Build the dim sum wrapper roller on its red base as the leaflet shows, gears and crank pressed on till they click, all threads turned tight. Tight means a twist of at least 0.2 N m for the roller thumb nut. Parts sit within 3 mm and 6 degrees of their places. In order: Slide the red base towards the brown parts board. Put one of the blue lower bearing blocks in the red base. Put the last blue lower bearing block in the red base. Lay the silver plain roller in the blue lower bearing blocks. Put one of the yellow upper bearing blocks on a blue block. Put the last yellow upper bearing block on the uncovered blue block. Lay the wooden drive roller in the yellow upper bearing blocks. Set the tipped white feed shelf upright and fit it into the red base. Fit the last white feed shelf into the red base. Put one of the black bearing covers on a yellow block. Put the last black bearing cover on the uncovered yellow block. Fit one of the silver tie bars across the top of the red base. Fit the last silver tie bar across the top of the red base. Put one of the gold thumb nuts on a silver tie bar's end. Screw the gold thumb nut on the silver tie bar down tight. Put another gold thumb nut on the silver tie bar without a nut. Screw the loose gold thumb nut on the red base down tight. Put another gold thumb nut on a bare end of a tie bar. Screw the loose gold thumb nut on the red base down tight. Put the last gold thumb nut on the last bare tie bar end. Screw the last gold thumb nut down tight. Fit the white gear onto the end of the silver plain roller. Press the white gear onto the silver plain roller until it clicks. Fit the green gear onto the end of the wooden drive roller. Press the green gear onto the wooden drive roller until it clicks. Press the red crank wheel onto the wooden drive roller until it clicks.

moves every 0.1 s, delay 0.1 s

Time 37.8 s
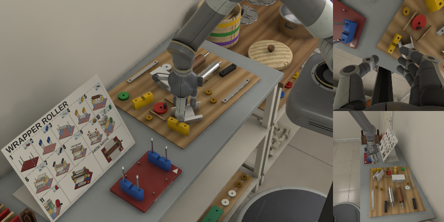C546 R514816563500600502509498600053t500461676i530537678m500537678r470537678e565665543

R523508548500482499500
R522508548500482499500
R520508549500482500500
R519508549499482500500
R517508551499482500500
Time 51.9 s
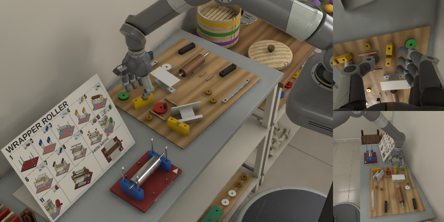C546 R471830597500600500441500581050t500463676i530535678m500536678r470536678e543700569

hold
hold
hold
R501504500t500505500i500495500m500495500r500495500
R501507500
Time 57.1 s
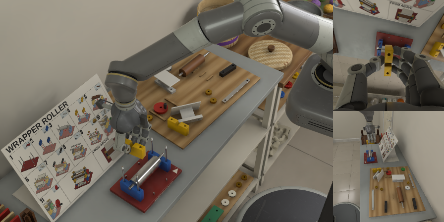C546 R469799502500600500549499587014t500480675i530517678m500517678r470517678e556683509

R499514479500507500500
R500516492500503500500
R500510500
Rt500521491r500486495
R500500501
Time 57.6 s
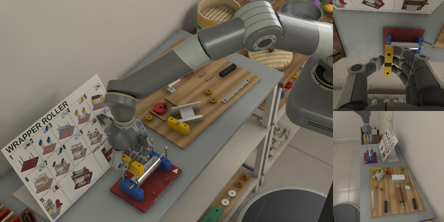C546 R469805492501600500560499580014t500480675i530517678m500517678r470517678e555688503

hold
hold
hold
hold
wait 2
R497502502502499500500
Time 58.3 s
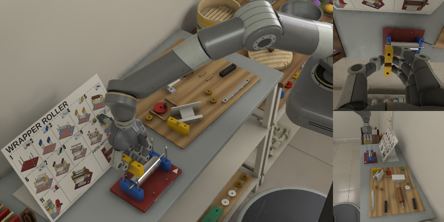C546 R469805492500600500560500580014t500480675i530517678m500517678r470517678e555688503

R494504504503499499500
R494505503502499498500
R496505502
R499505502501500500500
R500506501
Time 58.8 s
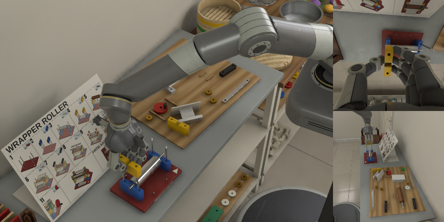C546 R467808493502600503559496581014t500480675i530517678m500517678r470517678e552693503

R500506500i500486495m500487494
R500506500
hold
hold
hold
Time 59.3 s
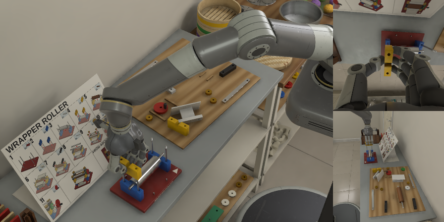C546 R467810493502600504559496581014t500480675i530517678m500517678r470517678e551694502

hold
R500507500
R500516500
R500525500
R500528500
R500526501
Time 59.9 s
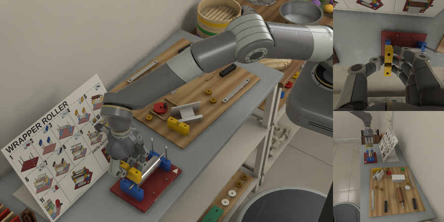C546 R467817493502600504559496581014t500480675i530517678m500517678r470517678e550698502

R501522500
R501517500
R501512501
R500506501
hold
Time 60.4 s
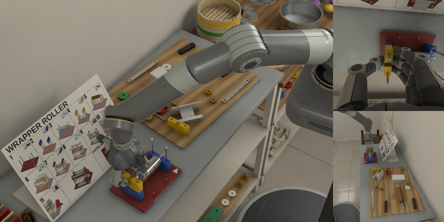C546 R467828493502600504559496581014t500480675i530517678m500517678r470517678e547704501

hold
Rt500516494i500490496m500490496r500490496
R501500500500499500500t500505498i500496499m500497499r500496499
Rt500499500i500501500m500501500r500501500
R500498500500501500500t500498500i500502500m500502500r500502500
R500492500t500497500i500504500m500503500r500504500
